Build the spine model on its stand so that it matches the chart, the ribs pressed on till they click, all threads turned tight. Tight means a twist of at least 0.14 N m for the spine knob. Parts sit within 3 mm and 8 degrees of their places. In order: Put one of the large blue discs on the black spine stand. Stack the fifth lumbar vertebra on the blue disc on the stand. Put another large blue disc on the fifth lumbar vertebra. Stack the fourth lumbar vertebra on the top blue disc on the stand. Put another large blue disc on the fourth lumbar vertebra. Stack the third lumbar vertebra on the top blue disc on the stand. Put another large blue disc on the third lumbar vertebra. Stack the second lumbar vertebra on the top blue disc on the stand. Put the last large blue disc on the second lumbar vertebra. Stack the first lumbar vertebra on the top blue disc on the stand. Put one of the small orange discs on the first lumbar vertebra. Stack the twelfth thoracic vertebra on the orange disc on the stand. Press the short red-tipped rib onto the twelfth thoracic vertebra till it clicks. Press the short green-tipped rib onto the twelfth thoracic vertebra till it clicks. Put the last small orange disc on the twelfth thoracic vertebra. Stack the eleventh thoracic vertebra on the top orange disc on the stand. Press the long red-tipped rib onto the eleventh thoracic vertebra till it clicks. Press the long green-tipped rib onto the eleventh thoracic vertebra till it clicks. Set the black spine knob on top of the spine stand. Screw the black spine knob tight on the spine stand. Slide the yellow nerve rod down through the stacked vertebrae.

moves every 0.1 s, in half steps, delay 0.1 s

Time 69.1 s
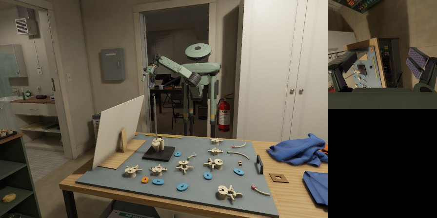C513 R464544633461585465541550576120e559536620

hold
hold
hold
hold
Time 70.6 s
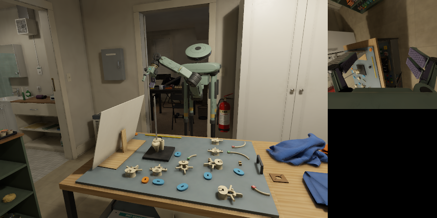C513 R468543643461585465541550576120e564536634

B451500500
B464500500
B482500500
hold
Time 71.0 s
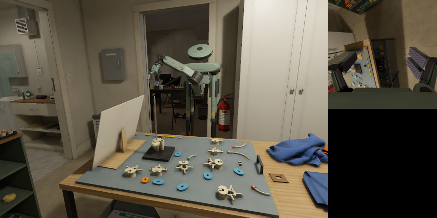C513 R475543661461585464541551576120e569536647

hold
hold
hold
hold
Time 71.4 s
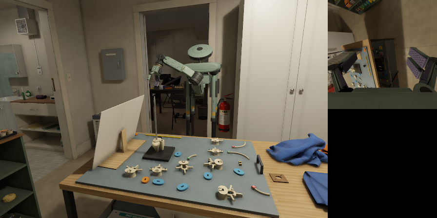C513 R475543661461585464541550576120e569536648

hold
hold
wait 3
B505500500
B517500500
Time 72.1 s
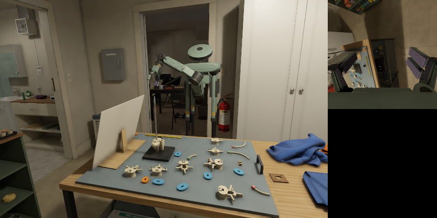C513 R475543661461585464541551576120e569536648

B533500500
B546500500
B553501500
B552501500
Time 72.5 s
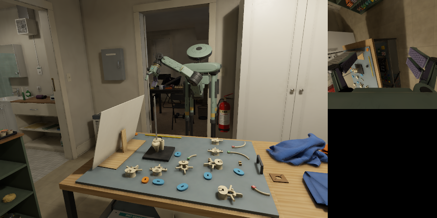C513 R469543645461585464541551576120e563536632

B543500500
B527500500
B511500500
hold
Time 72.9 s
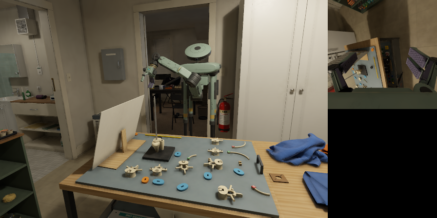C513 R464544632461585465541550576120e559536620

hold
hold
hold
hold
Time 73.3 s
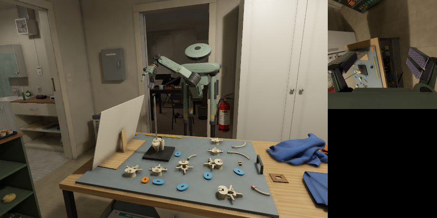C513 R465543633461585464541550576120e559536620

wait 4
B499500500
B490500500
B476500500
B460500500
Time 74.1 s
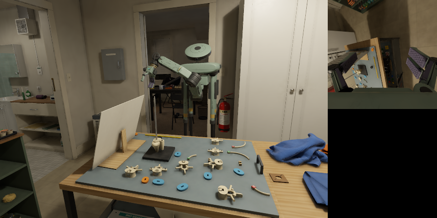C513 R465544634461585465541550576120e560536624

B449500500
B445500500
B451500500
B462500500
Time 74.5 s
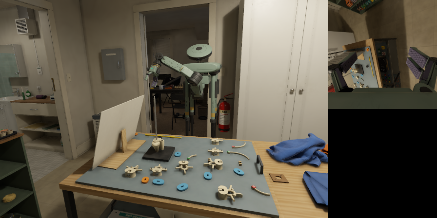C513 R472543652461585464541551576120e566536639

B480500500
hold
hold
hold
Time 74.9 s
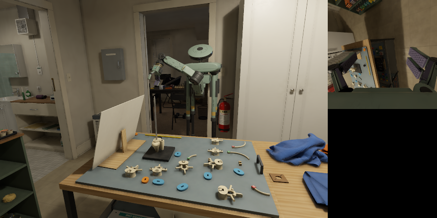C513 R476543662461585464541551576120e570536649

hold
hold
hold
hold
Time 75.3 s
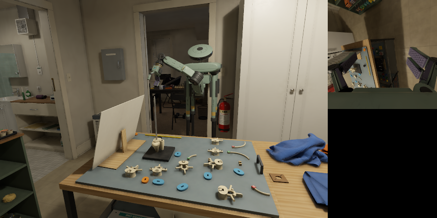C513 R475543661461585464541550576120e569536648

hold
hold
hold
hold
B505500500
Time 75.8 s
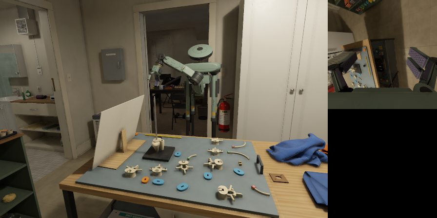C513 R475543661461585464541550576120e569536648

B516500500
B533500500
B547500500
B554500500
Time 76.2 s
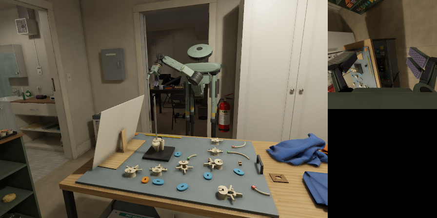C513 R471543651461585464541551576120e565536638

B553500499
B544499499
B529499500
B512500500
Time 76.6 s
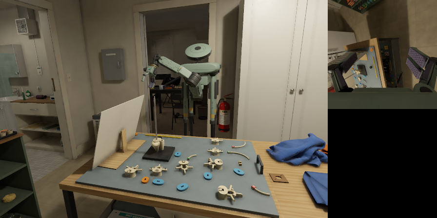C513 R465544634461585465541550576120e560536623

hold
hold
hold
hold
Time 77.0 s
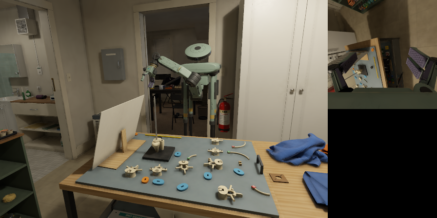C513 R464543634461585464541551576120e559536620

hold
hold
hold
hold
